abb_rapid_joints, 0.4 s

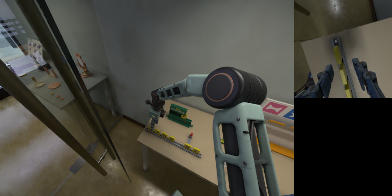R joints -40 51 26 91 -26 43 -31, 318 471 905, -2 4 -100, 96 29 -1, 45. Torso joints 434. Base. Camera -23 195 1575, 50 52 -69, 72 -70 0
MoveAbsJ [-39.6,50.8,25.6,91.1,-26.0,42.6,-30.8], vmax, fine, tool0;
g_MoveTo 44.9;
Set_torso [434.5];
Set_base [0.0,0.0,0.0];

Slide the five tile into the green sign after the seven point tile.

MoveAbsJ [-43.9,52.0,24.1,88.5,-26.9,45.2,-27.6], vmax, fine, tool0;
Set_base [-0.1,-0.1,0.0];
